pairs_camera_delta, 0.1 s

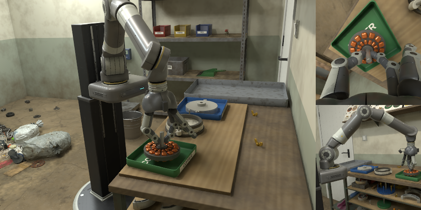R 14 114 966, 8 93 35, 94 -19 30, 8, tips 0 -17 175, 30 106 171, 0 14 178, -30 108 171. Base. Camera 523, -5 -94 -33

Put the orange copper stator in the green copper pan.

position x=+1 y=+9 z=+6 rotation rx=-0.4 ry=+0.1 rz=-0.1 grip=-8 thumb thumb_x=+0 thumb_y=+28 thumb_z=-15 index index_x=+0 index_y=+3 index_z=-2 middle middle_x=+0 middle_y=-44 middle_z=-28 ring ring_x=+0 ring_y=+0 ring_z=+0 | base forward=+0 left=+0 turn_left=+0.0
